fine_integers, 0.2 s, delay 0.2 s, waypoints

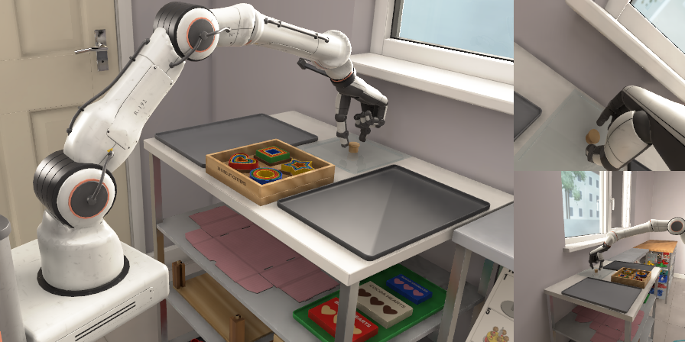R 840 -143 900, 3 -1 -100, 97 -26 3, 27, tips 21 32 176, 21 100 178, 9 62 106, -14 57 94, -30 56 85. Base. Camera -435 -804 1391, 72 57 -39, 63 -78 3
83960,-14292,89971,24692,19000,186,2703,2142,3249,17640,2128,9995,17785,912,6167,10582,-1386,5723,9382,-2994,5566,8455,0,0,0

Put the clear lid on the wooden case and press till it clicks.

83960,-14292,88171,24691,19006,279,2713,2153,3228,17642,2198,9974,17777,904,6170,10596,-1390,5723,9390,-2959,5569,8463,31,0,0
